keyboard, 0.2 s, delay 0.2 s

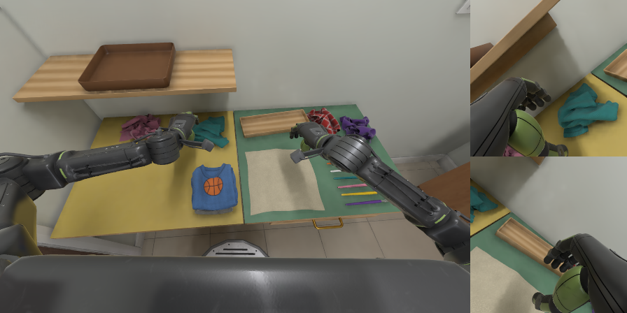R 207 486 360, -4 97 26, -15 -26 95, 48, tips 15 15 124, 21 78 126, 4 78 125, -13 79 122, -28 81 110. L -148 490 411, 2 93 36, -5 36 -93, 72, tips 15 -3 124, 21 -90 126, 4 -90 125, -13 -90 122, -27 -92 108. Base. Head 1 57. Camera 674, 0 84 54, 100 0 0

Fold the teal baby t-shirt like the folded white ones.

R> x1 B -1 0 0.0
